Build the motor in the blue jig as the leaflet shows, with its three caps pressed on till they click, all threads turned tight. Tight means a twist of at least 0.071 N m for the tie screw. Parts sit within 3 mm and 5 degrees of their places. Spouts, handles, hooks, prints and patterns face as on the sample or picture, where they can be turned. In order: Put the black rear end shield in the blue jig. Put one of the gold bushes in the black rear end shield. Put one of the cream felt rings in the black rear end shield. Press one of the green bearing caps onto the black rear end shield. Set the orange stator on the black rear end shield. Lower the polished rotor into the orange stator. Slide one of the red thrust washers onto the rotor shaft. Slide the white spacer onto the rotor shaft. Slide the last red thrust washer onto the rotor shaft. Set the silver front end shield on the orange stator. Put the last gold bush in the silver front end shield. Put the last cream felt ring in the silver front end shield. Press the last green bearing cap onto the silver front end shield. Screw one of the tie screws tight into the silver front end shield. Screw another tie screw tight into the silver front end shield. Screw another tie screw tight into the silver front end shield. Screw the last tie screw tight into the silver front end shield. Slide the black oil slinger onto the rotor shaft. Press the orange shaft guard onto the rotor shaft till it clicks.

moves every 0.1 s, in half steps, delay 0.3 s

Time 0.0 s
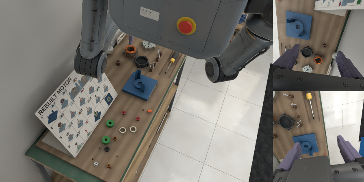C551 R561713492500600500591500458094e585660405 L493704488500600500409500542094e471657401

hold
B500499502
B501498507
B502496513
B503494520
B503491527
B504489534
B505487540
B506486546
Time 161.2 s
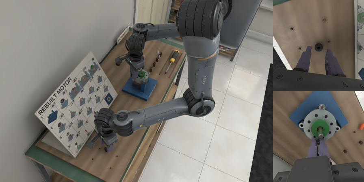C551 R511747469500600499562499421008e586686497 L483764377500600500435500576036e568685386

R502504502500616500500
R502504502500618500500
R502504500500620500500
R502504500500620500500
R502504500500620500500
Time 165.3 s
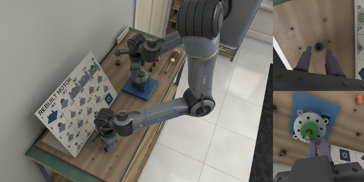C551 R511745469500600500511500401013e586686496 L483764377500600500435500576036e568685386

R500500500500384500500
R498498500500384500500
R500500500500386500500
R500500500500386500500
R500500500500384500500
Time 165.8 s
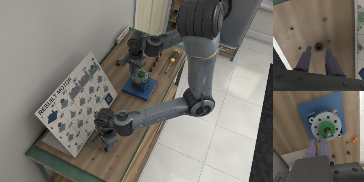C551 R511744469500600500590500457013e590686501 L483764377500600500435500576036e568685386

R500500498498384500500
R500500498498386500500
R500500500500386500500
R500500500500384500500
R500500500500384500500
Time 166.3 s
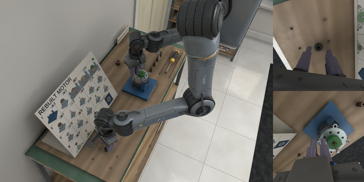C551 R511744469500600500579500561013e595687501 L483764377500600500435500576036e568685386

R498500500500384500500
R498500500500384500500
R500500500500384500500
R502500500500384500500
R500500500500384500500
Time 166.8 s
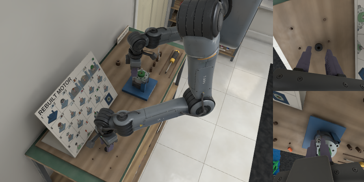C551 R511744469500600500481499598013e596687500 L483764377500600500435500576036e568685386

R500500500500386500500
R500500500500386500500e477496483
R500500498500384500500
R498500500500384498500
R500500500500384498500
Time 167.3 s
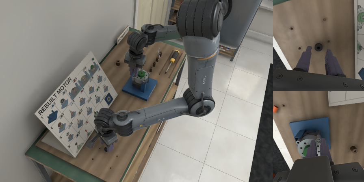C551 R511744469499600500404499528013e595687497 L483764377500600500435500576036e568685386

R500500500500384500500e484496490
R500500500500384500500e496500499
R502500500500384500500e500500498
R502500500500384500500e500500498
R500500500500384500500e498500500
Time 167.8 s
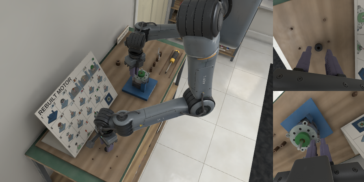C551 R511744469500600500432500427013e588686493 L483764377500600500435500576036e568685386

R498502500500386500500e500500502
R498504500500390500500e499500506
R500514500500410500500
R502522500500434500494
R502516502500464500500
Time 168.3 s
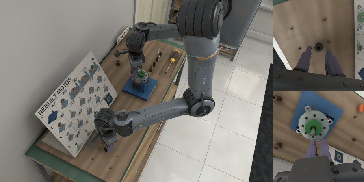C551 R511744469500600500533500406013e588686493 L483764377500600500435500576036e568685386

hold
hold
hold
hold
hold
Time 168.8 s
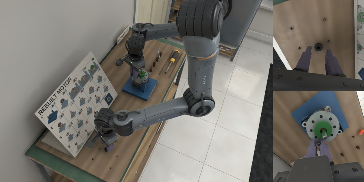C551 R511747469500600500568500427013e585685497 L483764377500600500435500576036e568685386

hold
R500500500500504500500
R498500500500528500497
R498500500500556500500
R498500500500582500500
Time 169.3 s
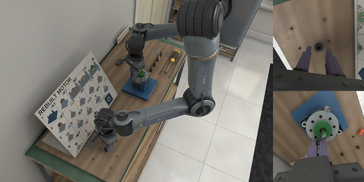C551 R511747469500600500568500427008e585685497 L483764377500600500435500576036e568685386

R498500500500602500500
R498500500500612500500
R498500500500616500500
R498500500500616500500
R498500502500616500500
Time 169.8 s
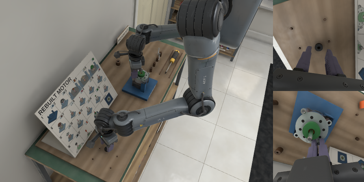C551 R511747469501600500504500400008e589686497 L483764377500600500435500576036e568685386

R498500502500616500500
R498500502500616500500
R498500502500614500500
R498500502500614500500
R500500502500616500500
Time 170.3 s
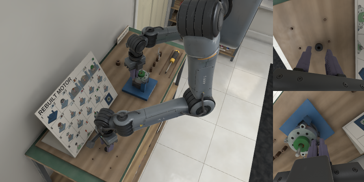C551 R511747469500600500413500451008e595687499 L483764377500600500435500576036e568685386

R500500502500616500500
R500500502500616500500
R500500502500616500500
R500500502500616500500
R500500502500616500500
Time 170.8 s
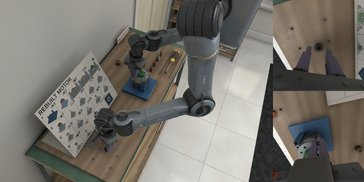C551 R511747469500600500417500556008e597687500 L483764377500600500435500576036e568685386

R500500502500616500500
R500500502500616500500e477498491
R500500502500616500500
R500500502500616500500
R500500500500616500500
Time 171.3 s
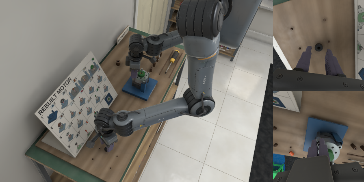C551 R511747469500600500513500599008e594687500 L483764377500600500435500576036e568685386

R500500500498616500500
R500500500498616500500
R500500500500614500500e491498494
R500500500500614500500e502500502
R500500500500616500500e502500500
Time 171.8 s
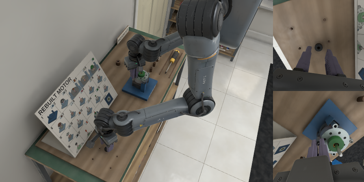C551 R511747469500600500594500533008e588686496 L483764377500600500435500576036e568685386

R500500500500616500500e498500500
R500500500500616500500e500500500
R500498500500614500500e502500500
R498498500500610500506e502500500
R498498502500590500500
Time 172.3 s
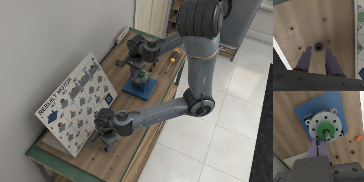C551 R511747469500600500572500431008e587686495 L483764377500600500435500576036e568685386

R498498502500566500500e498500500
R498498502500536500500
hold
hold
R500500498
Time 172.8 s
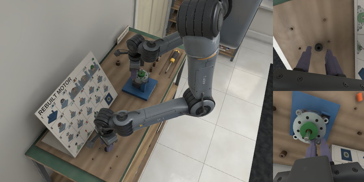C551 R511747469500600500499500400014e586685495 L483764377500600500435500576036e568685386

hold
hold
hold
R500486500500474500500
R500476500500444500500
R500482502500416500500
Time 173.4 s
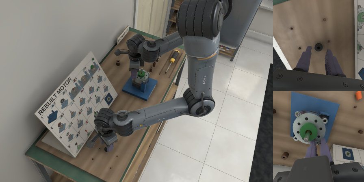C551 R511747469500600500497500400014e587685495 L483764377500600500435500576036e568685386

R502492500500394500500
R502498498500386500500
R500500500500386500500
R498500502500386500500
R500500500498384500500
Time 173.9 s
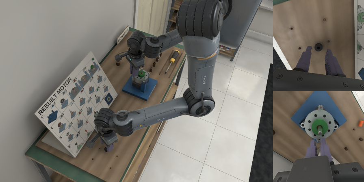C551 R511743469500600500563500423014e588686501 L483764377500600500435500576036e568685386

R500500500498384500500
R500500500500384500500
R500500500500384500500
R500500500500384500500
R500500498498384500500
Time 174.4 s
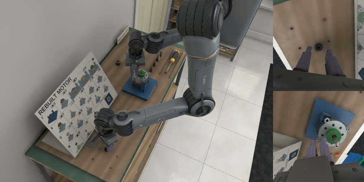C551 R511743469500600500599500510014e594687501 L483764377500600500435500576036e568685386

R500500498498386500500
R498500500500386500500
R500500502500384500500
R500500500500384500500
R500500498500384500500
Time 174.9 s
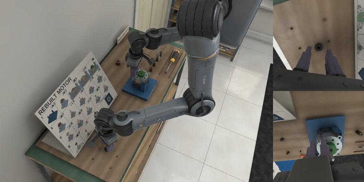C551 R511743469500600500526500597014e596687500 L483764377500600500435500576036e568685386

R500500498500384500500
R500500500500384500500
R500500502500386500500
R500500500500386500500
R500500500500384500500
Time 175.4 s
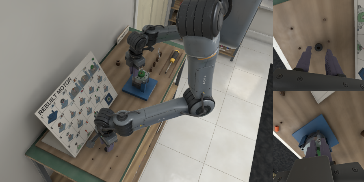C551 R511743469500600500425500566014e595687498 L483764377500600500435500576036e568685386

R500500500500384500500
R500500500500384500500
R500500500500384500500
R500500500500384500500e486498489
R500500500500386500500e497500495
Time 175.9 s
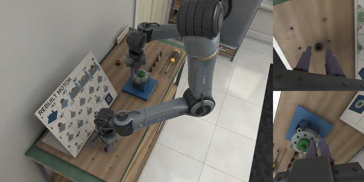C551 R511743469499600500407499463014e591686495 L483764377500600500435500576036e568685386

R500500498500384500500e500500498
R500500500500384500500e500500500
R500500500502384500500e500500502
R500504500500390500500e499500506
R500516500500410500500
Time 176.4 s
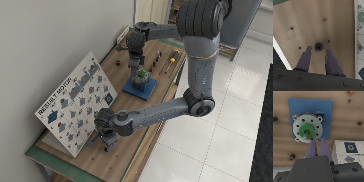C551 R511743469500600499491499400014e588686492 L483764377500600500435500576036e568685386

R500524500500434500493
R500516502500464500500
R500506500
hold
hold
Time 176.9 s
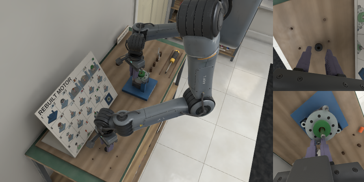C551 R511746469500600500565500424014e585685497 L483764377500600500435500576036e568685386

hold
R500500502500504500500
R500500500500528500497
R500500500500556500500
R500500500500584500500
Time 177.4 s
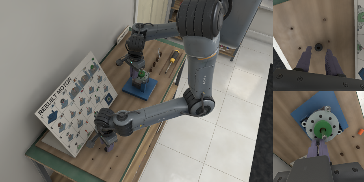C551 R511747469500600500568500427008e585685498 L483764377500600500435500576036e568685386

R500500500500602500500
R500500500500612500500
R500500500500616500500
R500500500500616500500
R500498500500616500500
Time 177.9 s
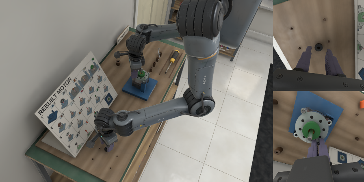C551 R511747469500600500505500400008e589686498 L483764377500600500435500576036e568685386

R500498500500616500500
R500498500500616500500
R500498500500616500500
R500498500500616500500
R500498500500616500500
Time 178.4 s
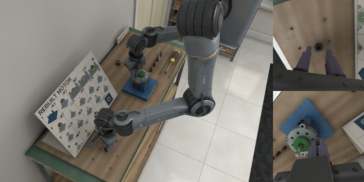C551 R511747469500600500413500451008e595687499 L483764377500600500435500576036e568685386

R500498500498616500500
R498498500498616500500
R498498500500614500500
R500498500500614500500
R500498502500616500500
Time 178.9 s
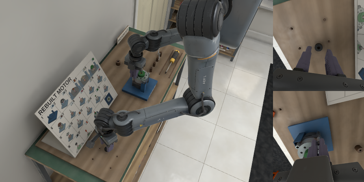C551 R511747469500600500417500556008e597687500 L483764377500600500435500576036e568685386

R498498502500616500500
R498498502500616500500e477498491
R500498502500616500500
R500498502500616500500
R500498502500616500500
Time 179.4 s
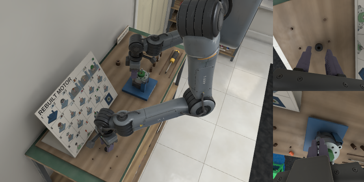C551 R511747469500600500513500599008e594687500 L483764377500600500435500576036e568685386

R500498502500616500500
R500498502500616500500
R500498502500616500500e490498492
R500498502500614500500e500500500
R500498502500614500500e500502502
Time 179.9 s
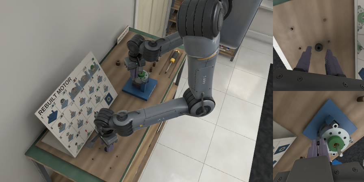C551 R511747469500600500594500533008e588686496 L483764377500600500435500576036e568685386

R500498502500616500500e498502502
R500498502500618500500e499502504
R500498502500616500500e499500504
R500498502500610500506e499500504
R500498502500590500500e500500502
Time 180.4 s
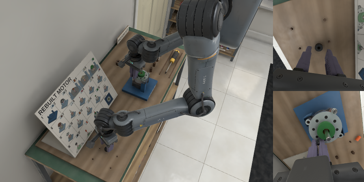C551 R511747469500600500573500431008e587686495 L483764377500600500435500576036e568685386

R500498502500566500500
R500498502500538500500
hold
hold
hold
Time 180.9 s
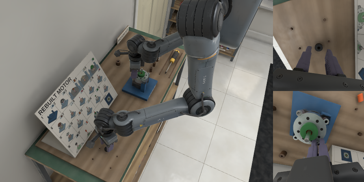C551 R511747469500600500499500400008e587685494 L483764377500600500435500576036e568685386

hold
hold
hold
R500486498500476500500
R500476498500448500500
R500480502500420500500
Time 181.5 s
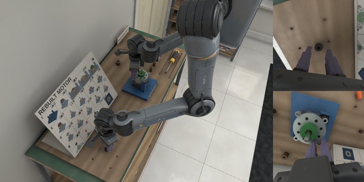C551 R511747469500600500497500400014e586685494 L483764377500600500435500576036e568685386

R502492500500402500500
R502498498500394500500
R500500500500390500500
R498500502500390500500
R500500502500392500500
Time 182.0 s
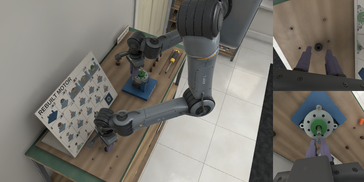C551 R511743469500600500559500419014e587686501 L483764377500600500435500576036e568685386

R502500498498390500500
R500500498498390500500
R498500500500390500500
R498500500500390500500
R500500500500390500500
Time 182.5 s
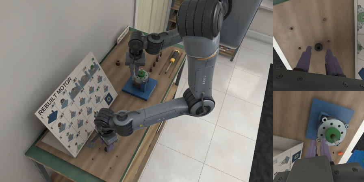C551 R511743469500600500599500511014e593687502 L483764377500600500435500576036e568685386

R500500500500392500500
R500500500500392500500
R500500500500390500500
R500500500500390500500
R500500500500390500500
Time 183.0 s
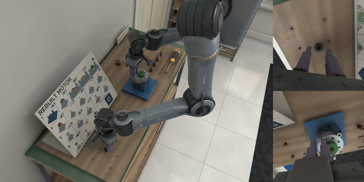C551 R511743469500600500540500591014e596687501 L483764377500600500435500576036e568685386

R500500500500390500500
R500500500500390500500
R500500498500392500500
R500500498500392500500
R500500500500390498500e478496481
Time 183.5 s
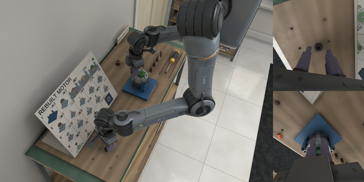C551 R511743469499600500441499580014e596687499 L483764377500600500435500576036e568685386

R500500500500390498500
R500500500500390500500
R500500502500390500500
R500500502500390500500
R498500498500392500500e490498492
